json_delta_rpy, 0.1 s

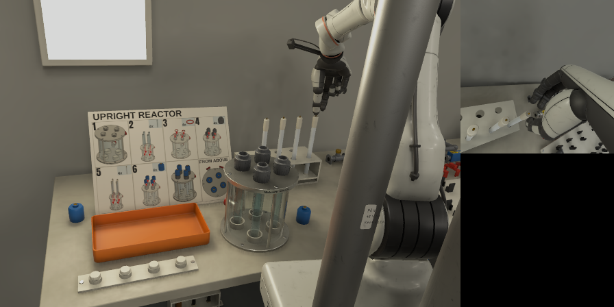R 728 -112 278, 0 0 -100, 86 -51 0, 32, tips 21 40 177, 34 93 178, 9 93 178, -14 57 94, -30 56 84. Base. Camera -405 374 642, 89 -16 -42, -15 -99 7

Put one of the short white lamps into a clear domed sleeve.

{"arm": {"position": {"x": 0.0, "y": 0.5, "z": -8.5}}}
